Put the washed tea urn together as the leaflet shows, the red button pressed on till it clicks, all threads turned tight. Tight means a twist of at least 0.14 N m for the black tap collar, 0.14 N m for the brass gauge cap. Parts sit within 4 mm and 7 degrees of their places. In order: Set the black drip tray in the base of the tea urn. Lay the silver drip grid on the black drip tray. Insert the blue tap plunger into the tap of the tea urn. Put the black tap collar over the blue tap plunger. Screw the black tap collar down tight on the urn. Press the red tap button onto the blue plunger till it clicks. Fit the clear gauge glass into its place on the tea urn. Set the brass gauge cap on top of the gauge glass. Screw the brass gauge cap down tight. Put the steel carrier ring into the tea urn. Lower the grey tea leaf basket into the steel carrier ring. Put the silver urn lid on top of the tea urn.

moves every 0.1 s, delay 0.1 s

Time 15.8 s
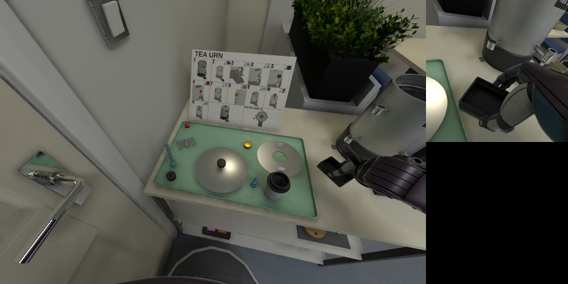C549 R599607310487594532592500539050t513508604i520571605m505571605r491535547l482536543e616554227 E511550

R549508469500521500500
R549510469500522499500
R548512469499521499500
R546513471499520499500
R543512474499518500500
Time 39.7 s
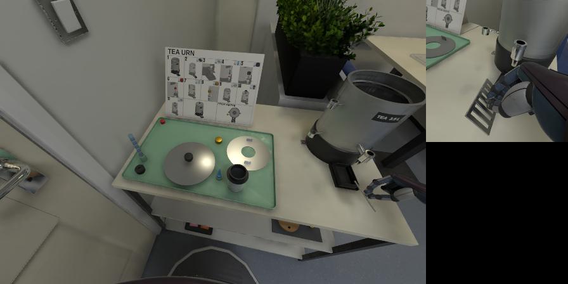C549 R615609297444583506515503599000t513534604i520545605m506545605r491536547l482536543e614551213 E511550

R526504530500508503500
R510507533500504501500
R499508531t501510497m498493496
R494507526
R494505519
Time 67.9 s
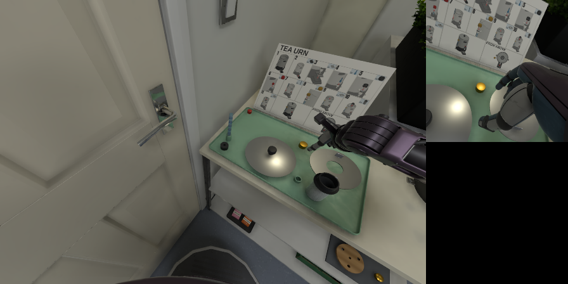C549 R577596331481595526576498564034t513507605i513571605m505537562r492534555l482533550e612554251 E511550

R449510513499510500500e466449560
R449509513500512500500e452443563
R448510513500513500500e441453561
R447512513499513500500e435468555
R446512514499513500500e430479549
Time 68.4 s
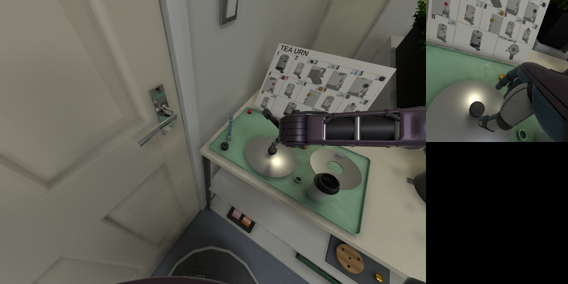C550 R550603339486595528588499547034t513507605i513571605m505537562r492534555l482533550e587532285 E511550

R445512514499513500500e430489541
R445511514500512500500e431495533
R445511514500512500500e432501526
R447511513500512501500e435505520
R451510512500511501500e440509514
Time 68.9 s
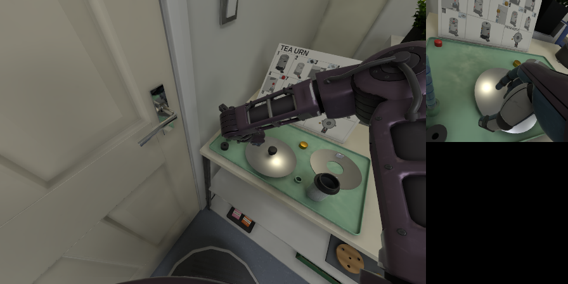C550 R524608346493595530596499526034t513507605i513571605m505537562r492534555l482533550e553530301 E511550

R459510510500509501500e450509508
R468512508500506500500e460513505
R479514505500504500500e474515504
R489515502
R496512500
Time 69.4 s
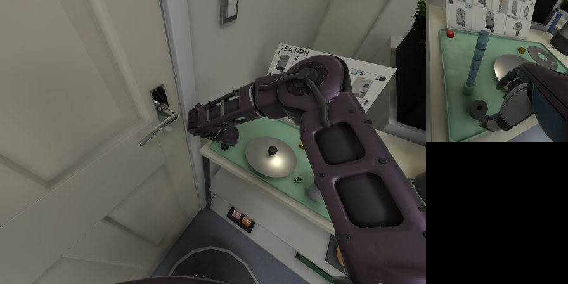C550 R511615350496595530599500516034t513507605i513571605m505537562r492534555l482533550e536536304 E511550

hold
hold
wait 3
R500499499500501500500
R501500499
hold
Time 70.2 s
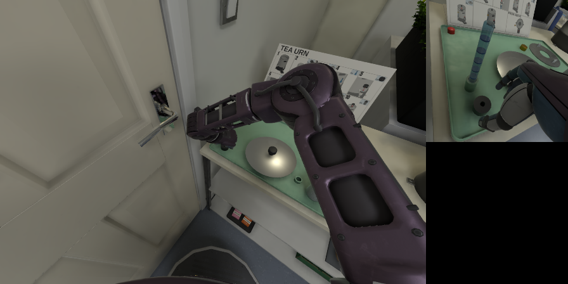C550 R510617350495595530599500516034t513507605i513571605m505537562r492534555l482533550e536538304 E511550

hold
R499499499
hold
R499501500
R500508504
R501515506e501516502
R502519506e502522503
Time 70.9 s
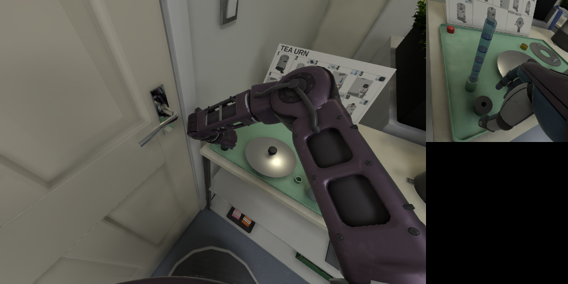C550 R511620351495595530599500515034t513507605i513571605m505537562r492534555l482533550e535541305 E511550

R501518504e502520502
R500515502
R499511500
hold
R500502499
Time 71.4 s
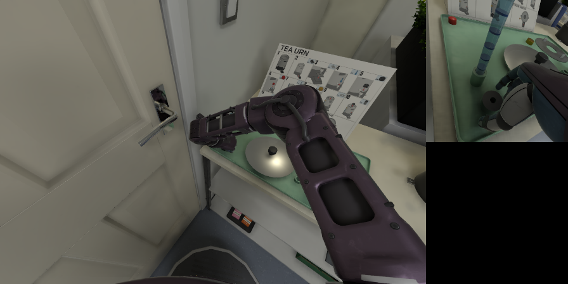C550 R511626353495595530599500515034t513507605i513571605m505537562r492534555l482533550e535547305 E511550

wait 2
Rt500503500i500497500
Rt500505500i500494500
hold
Rt499504500i499495500
Rt499504500i499495500
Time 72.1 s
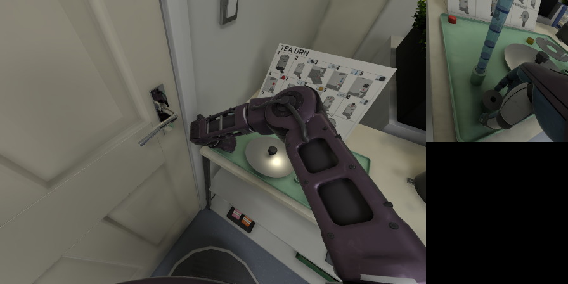C550 R511627353495595530599500515026t513512605i513565605m505537562r492534555l482533550e535548305 E511550

Ri500495500
Rt500504500i500495500
Rt500504500i500495500
Rt500504500i500496500
Rt500502500i500498500
Rt500506499i501494499m500500499r500500499l500500499
Rt501511498i502489498m500500497r500500497l500500498
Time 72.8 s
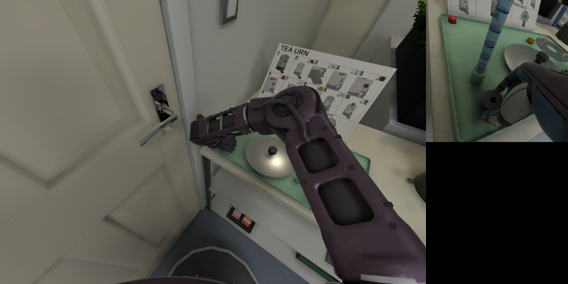C550 R511626353495595530599500515019t512516605i512560605m505537562r492534555l482533550e535547305 E511550

Rt501512497i502488497l501500498
R499496499t501513497i501487497m500500497r500500497l501501498
R499492499m500500497l501501498
R500488499r500500498l500500498
R500487499i502487497m500500497r500500498l500500498e501488499
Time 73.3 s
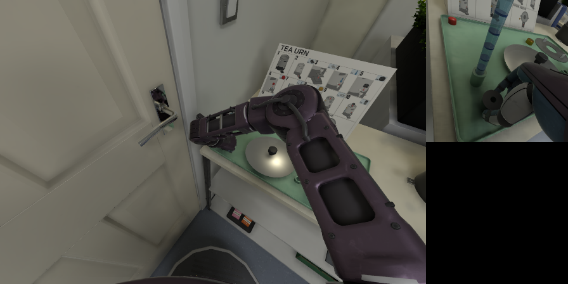C550 R511625353496595530599500515017t512518604i512559605m505537557r492534552l483534546e536546305 E511550

R499490499e499490499
Rm500500498r500500498l500500498
R499499499
Rm500501498r500501498l500501498
hold
R502498499500499500500
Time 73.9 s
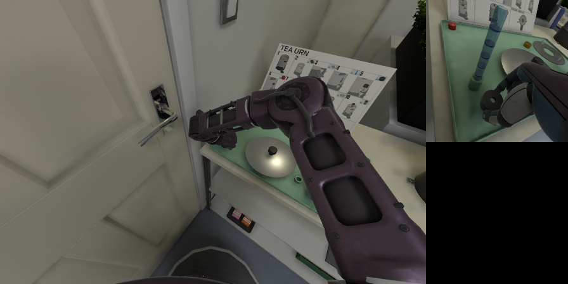C550 R511622353495595530599500515017t512518604i513559605m505538553r492534548l482535543e536543305 E511550

R511493496500498500500
R521487492500497500500r499501499
R533481488500496500500
R541477485500494500500
R547473483500493500500
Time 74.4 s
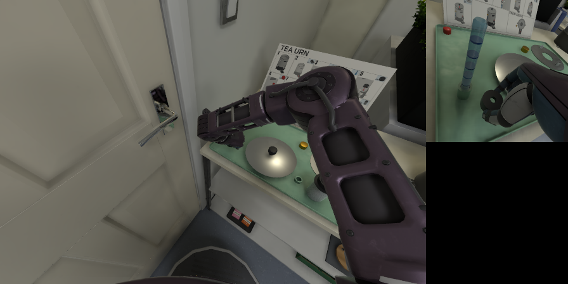C550 R521616349494595530598500520017t512518604i513559605m505538553r491535547l482535543e549535303 E511550

R549471482500493500500
R551470481500493499500
R552472483500493499500e551473468
R555476487500493500500e553481464
R556483494500493500500e552492463
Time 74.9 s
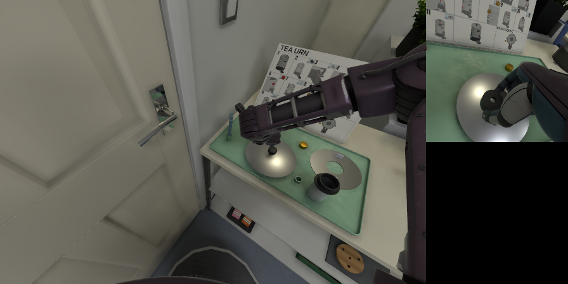C550 R546602341490595530595500533017t512518604i513559605m505538553r491535547l482535543e575521289 E511550

R557492502500494500500e550505465
R555499508500494499500e546518468
R548503511500495499500e539526474
R541504511500496499500e529524479
R533504509e521518483
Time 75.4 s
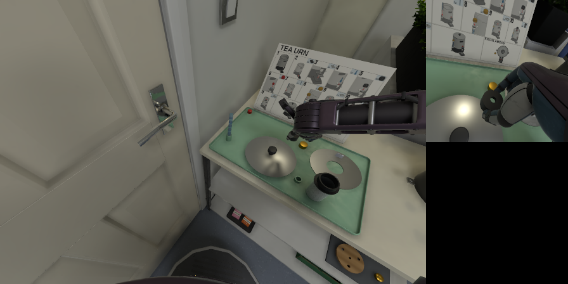C550 R572600343487595528591500542017t512518604i513559605m505538553r491535547l482535543e596529275 E511550

R524503506500498499500e515517488
R512501503e509511493
R504500501e504503496
R500499500501500500500
hold
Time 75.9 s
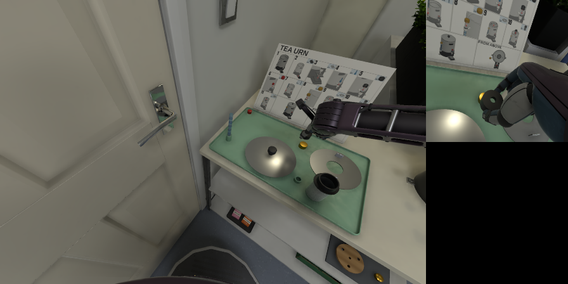C550 R581602346487595528590499545017t512518604i513559605m505538553r491535547l482535543e600533271 E511550

hold
B500501495
B501504482
B502507466
B502511451
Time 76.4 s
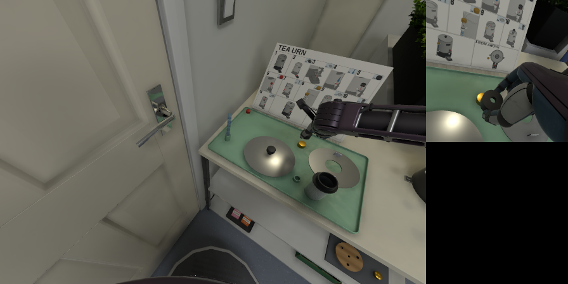C550 R581602346487595528590499544017t512518604i513559605m505538553r491535547l482535543e600533270 E511550

B503513440
B504514432
B504515429
B503515430
B503513436
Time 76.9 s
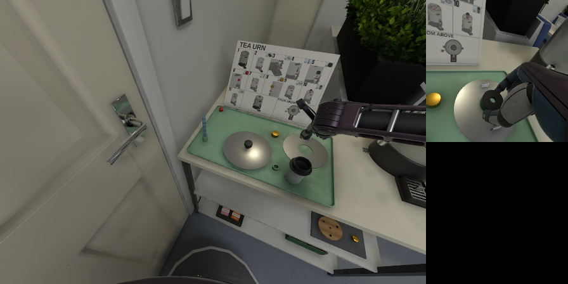C550 R581602346487595528590499544017t512518604i513559605m505538553r491535547l482535543e600533269 E511550

B503511445
B502509457
R499500500 B501506473
hold
hold
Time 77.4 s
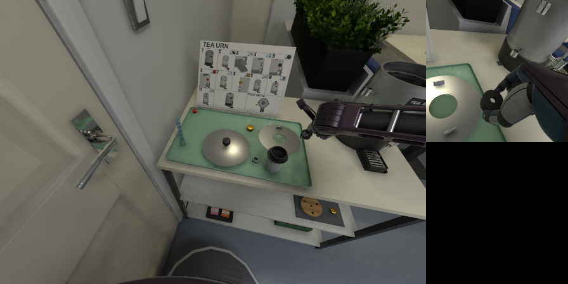C549 R581602346487595528590499544017t512518604i513559605m505538553r491535547l482535543e600533271 E511550

hold
hold
hold
E497500
E480499
E450498
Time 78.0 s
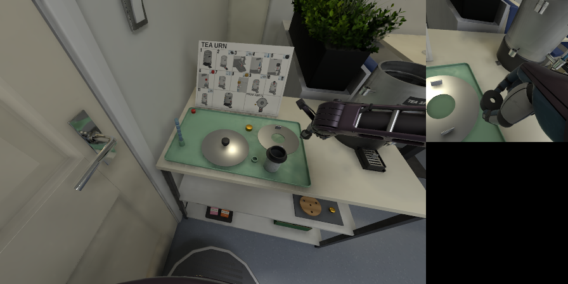C550 R581602346487595528589499545017t512518604i513559605m505538553r491535547l482535543e600533272 E511550

E415496
Rt502513498r500501500 E386495
E370494
E372494
E390495
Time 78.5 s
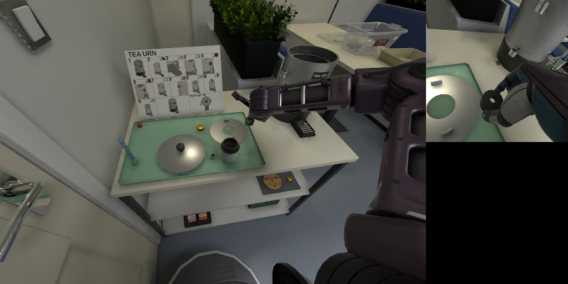C548 R515602371475595518557499582017t513518605i513559605m505538553r491536547l482535543e568533315 E482548

E423497
hold
hold
hold
hold
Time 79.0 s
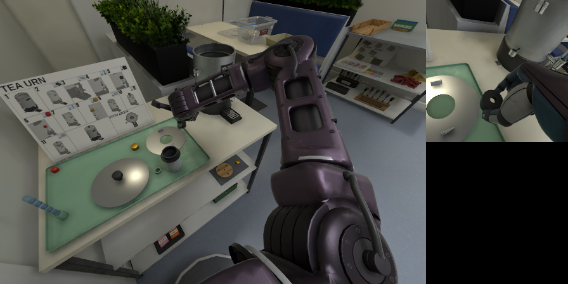C547 R468602368470595509527499596017t513518605i513559605m505538553r491536547l482535543e536534333 E463548

hold
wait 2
R507496505500499500500e510506500
R515492512500498500500e521509499
R524488519500497500500e532508496
R529485524500495500500e535510494
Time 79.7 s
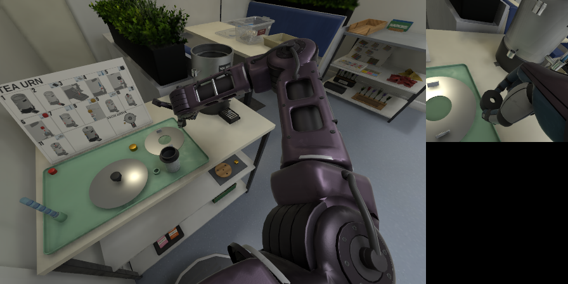C547 R470601371470595508525499597017t513518605i513559605m505538553r491536547l482535543e540535333 E463548

R534482529500494500500
R538481533501494500500
R539480535501494500500
R539480535501494500500
R539480535500494500500
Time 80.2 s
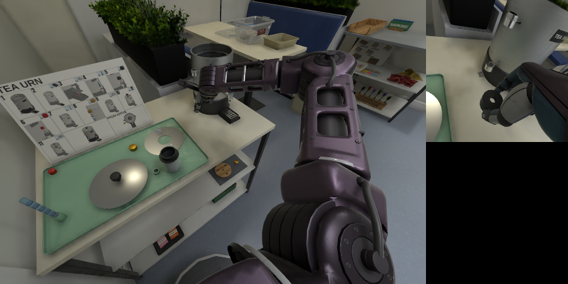C547 R487593385470595505516499599017t513518605i513559605m505538553r491536547l482535543e556539329 E463548

R539481534500494500500e514499493
R539480535501493500500
R538480534501493500500
R536482532501494500500
R532484529501495500500
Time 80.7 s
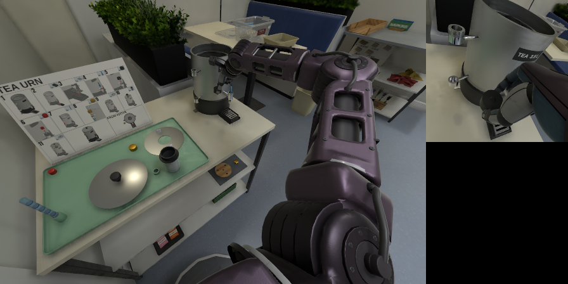C547 R508583405468595501504500600017t513518605i513559605m505538553r491536547l482535543e562540327 E463548

R527488525501495499500
R522494520501496499500
R514504512
R508510506t500513497
R502508501
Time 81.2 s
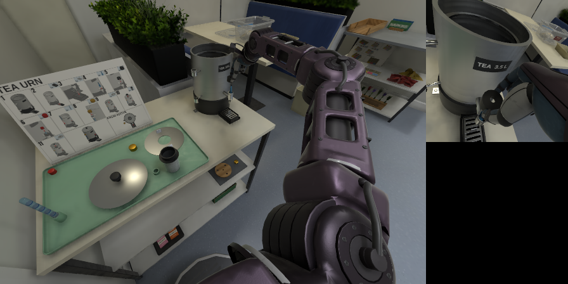C548 R519580415469595500497499600017t513518605i513559605m505538553r491536547l482535543e558541329 E463548

R500503499
hold
hold
hold
hold
R499499499500499500500
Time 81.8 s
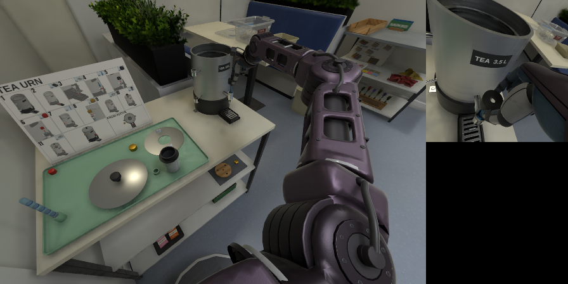C548 R520582415469595500498499600017t512518605i513559605m505538553r491536547l482535543e558542329 E463548

R499499498
hold
hold
hold
R499500498
R499502498499500500500
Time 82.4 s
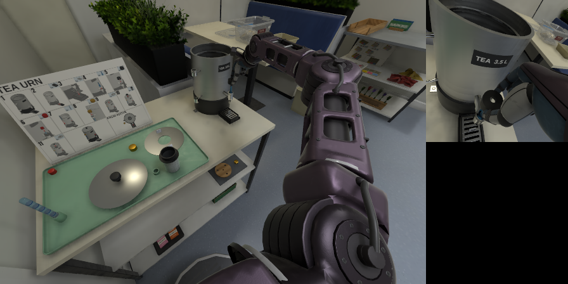C548 R520582415469595500497499600017t512518605i513559605m505538553r491536547l482535543e559542329 E463548

R499504498
R499504498
R499504498
R500504498
R500505499
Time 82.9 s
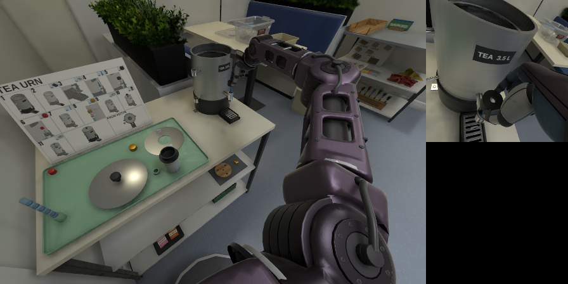C547 R519585415469595499497500600017t512518605i513559605m505538553r491536547l482535543e558543329 E463548

R499505499
R499504499
R499503498
R500503498
R500503499
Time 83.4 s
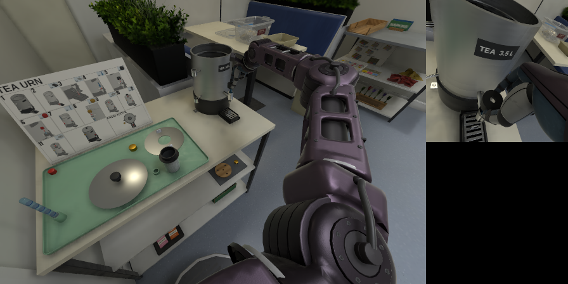C547 R519587415469595499497500600017t512518605i513559605m505538553r491536547l482535543e559544329 E463548

R500502499
R499502499
R500503498
R500503498
R500502499t502512497
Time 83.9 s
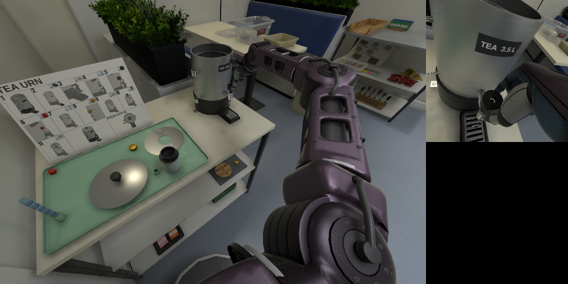C548 R519589415469595499497500600017t512518605i513559605m505538553r491536547l482535543e559544329 E463548

R499501499
hold
hold
hold
R500500498
R500500499
